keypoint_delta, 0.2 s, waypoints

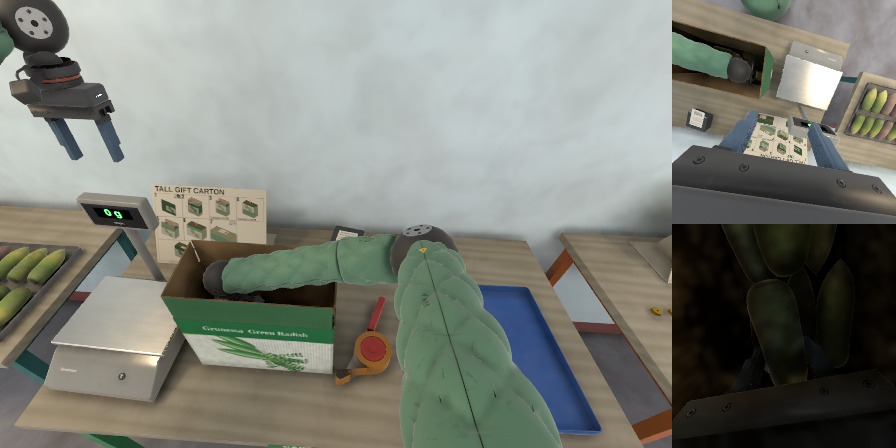R -271 826 482, 0 100 7, -5 7 -100, 52. L -445 297 509, 0 100 -7, -100 0 5, 70. Base. Camera 915, 2 68 74, 100 -2 0

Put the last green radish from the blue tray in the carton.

R500507501500502492500500501 L499500500501501501501501501 B500500500
